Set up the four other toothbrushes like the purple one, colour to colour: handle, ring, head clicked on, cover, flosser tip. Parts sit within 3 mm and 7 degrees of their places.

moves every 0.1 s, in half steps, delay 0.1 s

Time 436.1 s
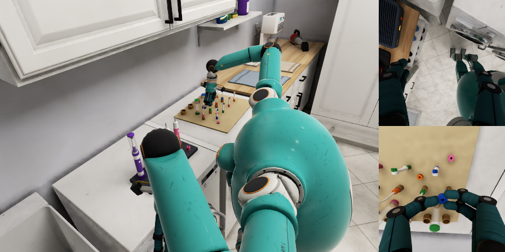C534 R515667550494600503454500411008t500486629i512512630m488510631e586587522 L479626330501600499525500597126t500575645i512426647m488426647e509584263

hold
hold
hold
R497488497
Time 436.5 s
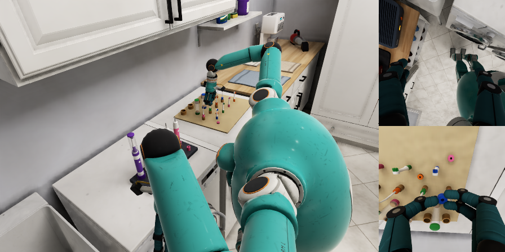C534 R515667550494600503454500411008t500486629i512512630m488510631e586587522 L479626330501600499525500597126t500575645i512426647m488426647e509584263

R494472492
R481456474
R467448452498498501500
R454448434497492500500
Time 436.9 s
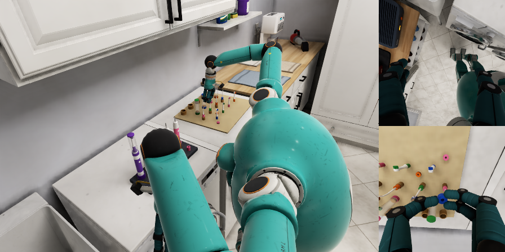C534 R511658544493600503454500411008t500486629i512512630m488510631e586586521 L479626330501600499525501597126t500575645i512426647m488426647e509584263

R446454423497484500500
R442462418497478500500
R438466414497474500500
R436470415496470501500
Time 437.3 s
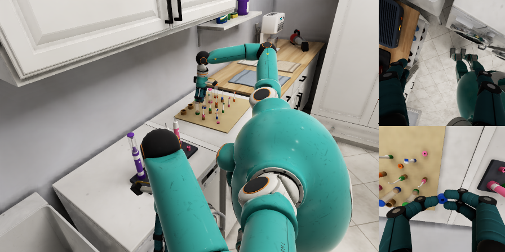C534 R500649529493600501466499406008t500486629i512512630m488510631e581587523 L479626330501600499525501597126t500575645i512426647m488426647e509584263

R438474414496468501500
R438476414496466501500e429512511
R440480420496464501500e424506505
R444480424494462499500
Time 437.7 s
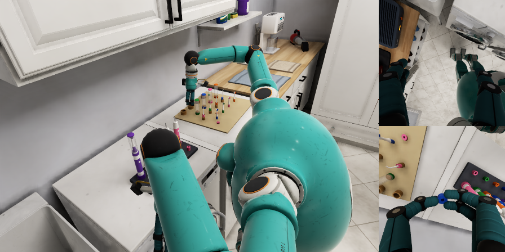C534 R486643510493600497491497400008t500486629i512512630m488510631e567590527 L479626330500600499525501597126t500575645i512426647m488426647e508584263

R449482428494462499500
R449480431496464501500
R449480428496464501500t500502500i500497498
R444478422496466498500
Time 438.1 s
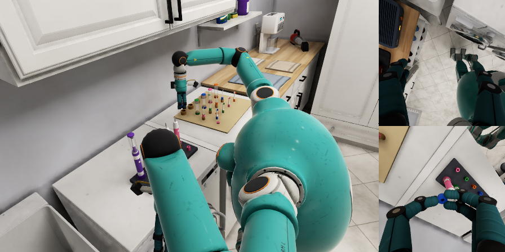C534 R474638492495600492523493403008t500486629i512512630m488510631e546592525 L479626330501600499525501597126t500575645i512426647m488426647e508584263

R438478417496470498500
R435482414497478500500e407494462
R435484414498486501500
R434486412498492501500
